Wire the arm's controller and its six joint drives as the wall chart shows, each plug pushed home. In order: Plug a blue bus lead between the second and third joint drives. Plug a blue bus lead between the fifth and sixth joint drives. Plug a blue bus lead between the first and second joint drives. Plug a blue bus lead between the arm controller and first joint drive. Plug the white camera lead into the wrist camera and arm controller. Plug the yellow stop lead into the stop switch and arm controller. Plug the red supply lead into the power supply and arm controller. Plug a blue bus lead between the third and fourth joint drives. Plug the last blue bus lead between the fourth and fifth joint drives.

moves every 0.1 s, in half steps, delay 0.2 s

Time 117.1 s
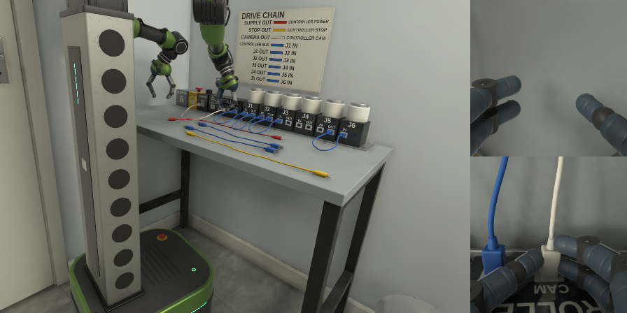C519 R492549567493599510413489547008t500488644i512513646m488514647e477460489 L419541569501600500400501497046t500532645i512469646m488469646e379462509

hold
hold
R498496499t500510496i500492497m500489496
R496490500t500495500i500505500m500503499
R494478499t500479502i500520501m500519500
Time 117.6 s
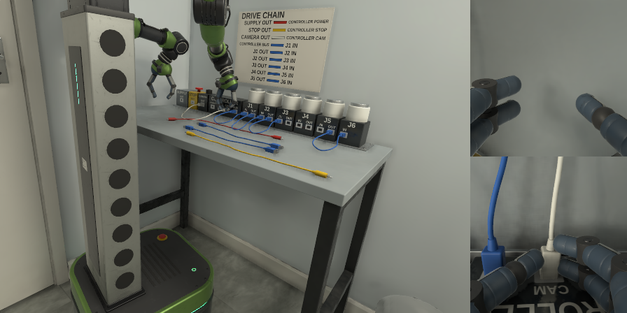C519 R492549566493599510413489548008t500488644i512512646m488514647e477461489 L419541569501600500400501497046t500532645i512469646m488469646e379462509

R491468495500502500500t500474502i500524501m500523500
R480466478500512500500t500477501i500522500m500522500
R466468454500524500500t500488500m500512500
R451470431500538500500t500496500
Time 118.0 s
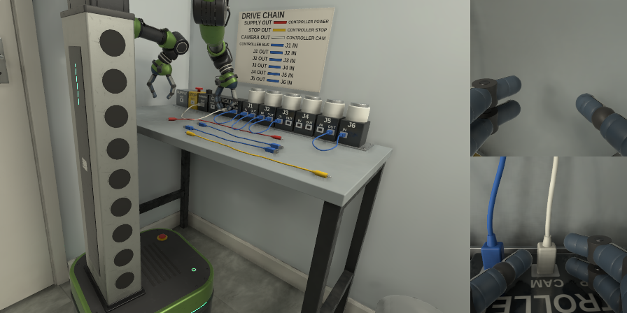C519 R491546566494599510413489548045t500468646i512530647m488530647e477462486 L419541569501600500400501497046t500532645i512469646m488469646e379462509

R442468419500546500500i500502500
R446470423500544500500
R458476439499536502500
R477486463
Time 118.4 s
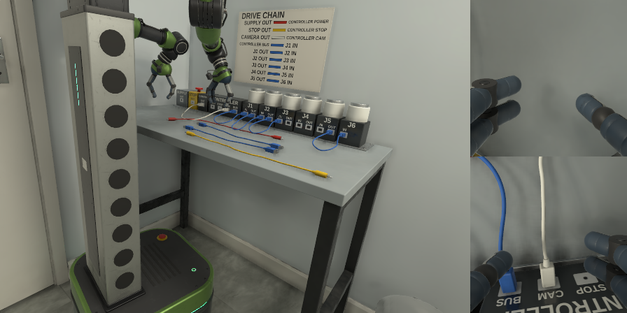C519 R483540556496599512425489566060t500460646i512538646m488538647e475465475 L419541569501600500400501497046t500532645i512469646m488469646e379462509

R489494483497510501500
hold
hold
hold
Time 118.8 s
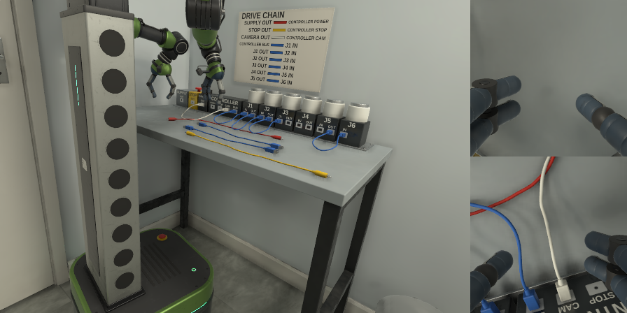C519 R479538550498599512434489575061t500460646i512538647m488538647e474466471 L419541569501600500400501497046t500532645i512469646m488469646e379462509

hold
Lt500502501i500498501m500498501
Lt500513503i500488503m500488503
Lt500525503i500474503m500477503
Lt500534501i500463500m500465501
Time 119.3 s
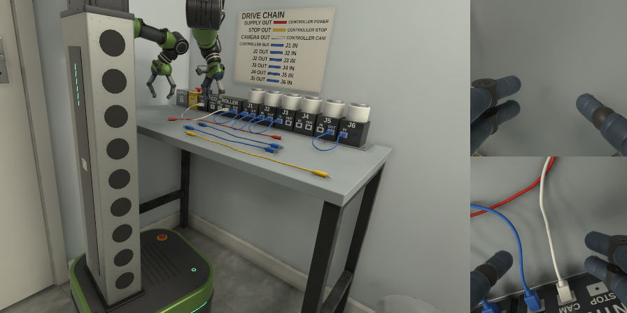C519 R479538550498599511434490575061t500460646i512538647m488538647e475466472 L419541569501600500400501497052t500535647i512466648m488466647e379462509

Lt500530498i500472498m500467498
Lt500521496i500480496
Lm500490497
hold
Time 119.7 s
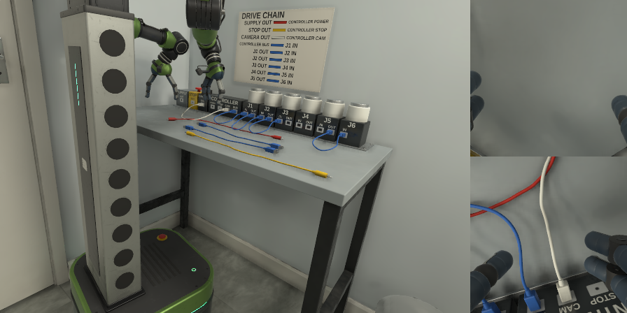C519 R479538550498599511434490575061t500460646i512538647m488538647e475466472 L419541569501600500400501497123t500571647i512431648m488429648e379462509

hold
Rt500498500i500501500m500502500 Li500499500
Rt500490502i500510502m500511502
Rt500477502i500520502m500520502
Rt500470500i500530500m500530500
Ri500527498m500527498
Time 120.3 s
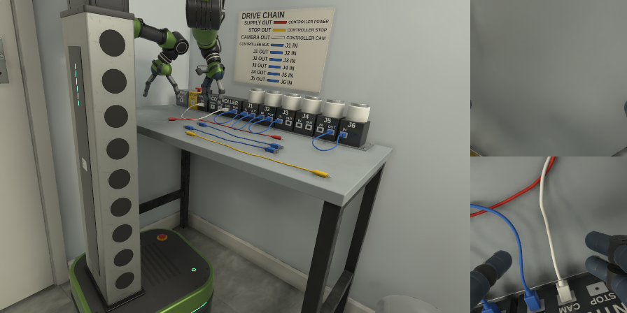C519 R479538550498599511434490575071t500455647i512543648m488543648e474466472 L419541569501600500400501497126t500575645i512426646m488426647e379462509

Rt500484498
Rt500492498
Rt500496499
hold
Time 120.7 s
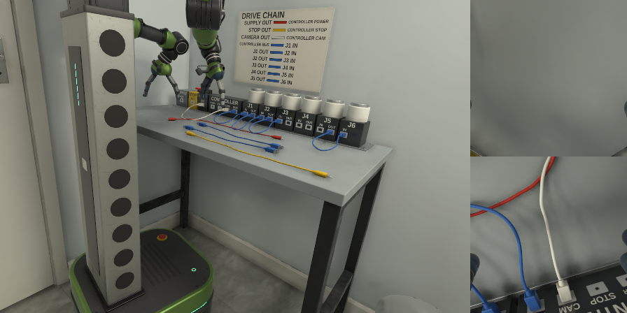C519 R479538550498599511434490575126t500427646i512572647m488573647e475466472 L419541569501600500400501497126t500575645i512426646m488426647e379462509

R508500481500504500500t500508500i500491500m500492500 L505500487500496500500t500491500i500509500m500509500
R523504453500512500500t500512500i500488500m500488500 L514504469500492500500t500487500i500512500m500512500
R542510418500522500500i500488500m500489500 L527508446501486498500t500488500i500512500m500512500
R560514389497530501500t500510499i500489499m500490499 L537510427502482496500t500489500i500511500m500511500
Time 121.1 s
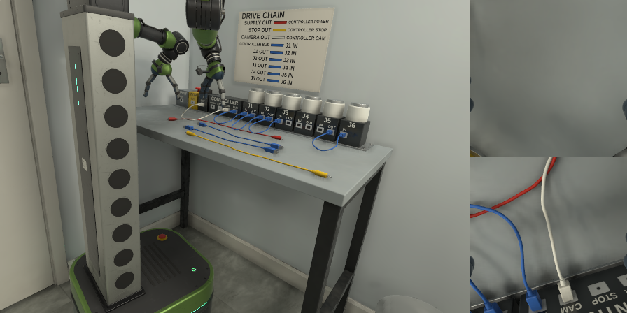C519 R480538547498599511436490576118t500431646i512566647m488567647e475466469 L420541568501600500400501495117t500568646i512434647m488434647e378462510

R569516371497536501500t500511500i500489500m500489500 L543512416503478495500t500488500i500511500m500511500
R574516363496538500500t500511500i500489500m500489500 L544512415502476492500t500488500i500511500m500511500
R573516360496540498500t500512500i500488500m500488500 L540512422500478491500t500488500i500511500m500511500
R574514363496540498500t500511499i500488496m500489498 L534510432499482493500t500488495i500511497m500511497
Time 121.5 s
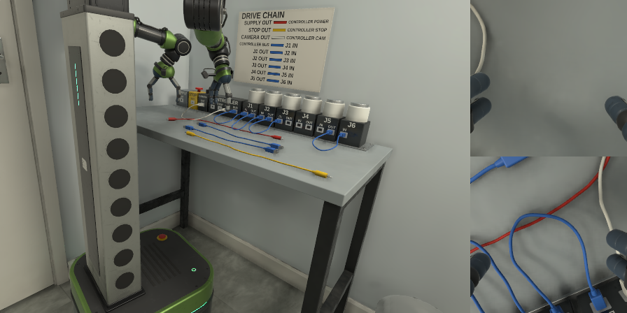C519 R491541528499599510452490587092t500444646i512553647m488554647e476468453 L427543555503600503401503483090t500554646i512447647m488447647e371461516

R574514363496538500500t500511495i500488492m500489494 L530508441498484495500t500488491i500512493m500511493
R574514363496538500500t500512489i500487485m500488488 L527506446497486496500t500487485i500512488m500512488
R572514362496538500500t500513485i500490487m500488486 L527506446495486497500t500492492i500508493m500508493
R572514362496538500500t500504498i500500501m500499500 L527506449496486500500t500496499i500503499m500503499
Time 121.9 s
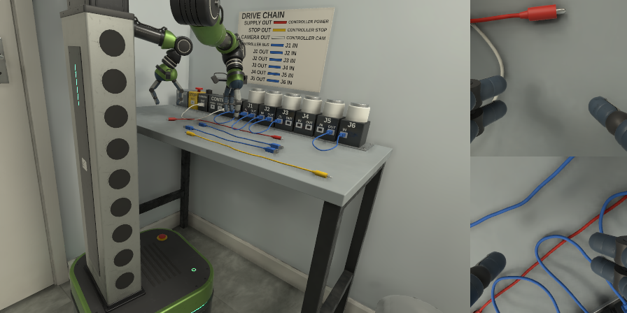C519 R504543504501600508473492596062t500459641i512537639m488539641e471467437 L432545545506600503404506473060t500538637i512462641m488461641e368461523

R574514363496540500500t500506498i500498500m500497499 L527508449495486502500t500498496i500501496m500502496
R575516361496540500500t500502497i500501500m500499498 L527508449496486503500t500498495i500503493m500503493
R577516362496540500500t500505496i500495496m500495496 L528508447495486504500t500498495i500503493m500503493
R576516364496538500500t500507496i500494496m500494497 L532508445496484507500t500500499i500499500m500499500
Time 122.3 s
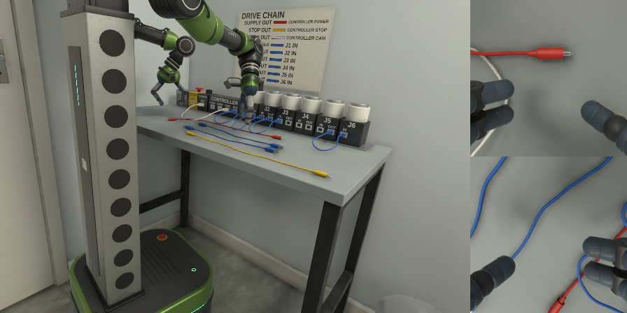C519 R516546481501600507496493600049t500467635i512532635m488533636e460465434 L437546536505600502406505465049t500533631i512467634m488467634e370462529

R576516364494538499500t500500497i500499497m500500497 L540510430496480507500t500494498i500504499m500504499
R577518362494538499500t500499499i500501500m500501499 L553516406497474505500t500499500i500501499m500502499
R579518361494538499500t500497498i500502499m500502497 L563518384498468504500i500502498m500502498
R578520360495538502500 L569520371499466502500t500503501
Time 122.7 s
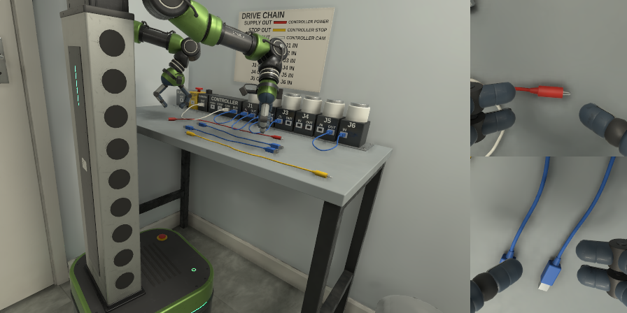C519 R529549458502600505519495598043t500470630i512530631m488530632e455465444 L443548525501600501411502455043t500530629i512469632m488469632e377465535

R578520360495538502500t500499499m500500499 L570520365497464501500
R578520360495538502500 L570520365496464500500t500501500
R578518360495538502500 L570520365496462500500
R578518360495538502500 L572520366496464498500
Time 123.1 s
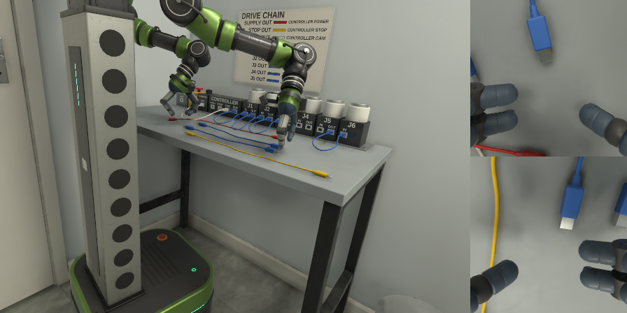C519 R542552435501600503540497592046t500468629i512530631m488531631e467468452 L455552503500600502422501438046t500532630i512469631m488469631e391467537

R570516374496534503500 L564516380498466499500
R558512397496528503500 L550512402498474499500
R538506430496520503500 L532508436498482499500
R520500463 L516504466496490498500
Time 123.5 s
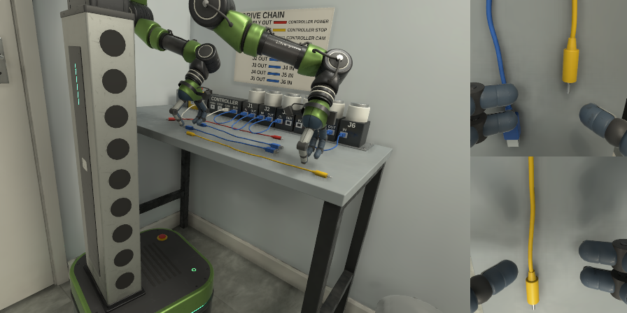C519 R554556413500600502558499581046t500468629i512530631m488531631e487467449 L466555482499600502435501424046t500532630i512469631m488469631e406468531

L504502488
R498496499
hold
hold
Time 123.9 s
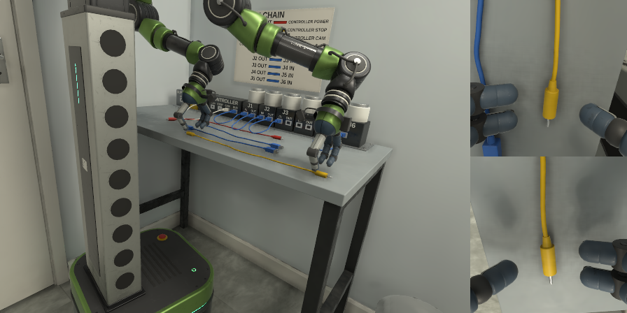C519 R556556409499600501562500579046t500468629i512530631m488531631e492467447 L469556478500600500439500421046t500532630i512469631m488469631e409468530

R502504496t500504500i500496500m500496500 L496506498t500496500i500504500m500504500
R503510495499498497500t500505500i500495500m500495500 L495512497t500495500i500505500m500505500
R503524495t500505500i500495500m500495500 L494526499t500495500i500505500m500505500
R498534499t500505500i500495500m500495500 L496536500t500495500i500505500m500505500
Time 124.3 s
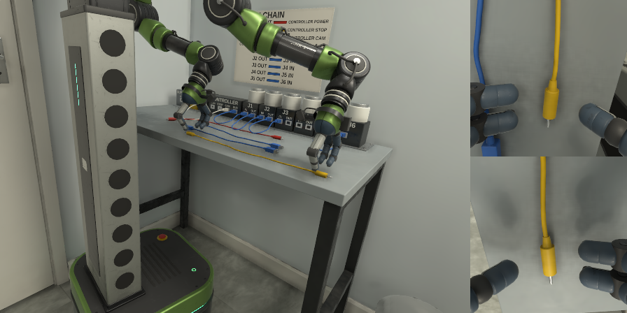C519 R557557408500600500562500579041t500471629i512528631m488529631e493467446 L468556478500600500439500421041t500529630i512472631m488472631e409468530

R497532501t500505500i500495500m500495500 L496534500t500495500i500505500m500505500
R497524501t500505500i500495500m500495500 L497526501t500495500i500505500m500505500
Rt500505500i500495500m500495500 Lt500495500i500505500m500505500
Rt500504501i500495500m500495500 Lt500496501i500505500m500505500
